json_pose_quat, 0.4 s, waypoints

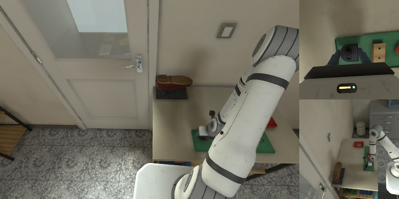R 392 -129 50, 27 2 -96, 6 -100 -1, 58. Base. Head 5 50. Camera -1 156 820, 64 5 -77, 8 -100 0
{"arm": {"position": [0.392, -0.129, 0.050], "rotation": [0.007, -0.990, -0.028, -0.138], "gripper": 0.058}, "base": [0.000, 0.000, 0.000], "head": [0.081, 0.880]}

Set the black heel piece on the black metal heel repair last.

{"arm": {"position": [0.501, -0.053, 0.131], "rotation": [-0.021, -0.986, -0.062, -0.152], "gripper": 0.049}, "head": [0.082, 0.877]}
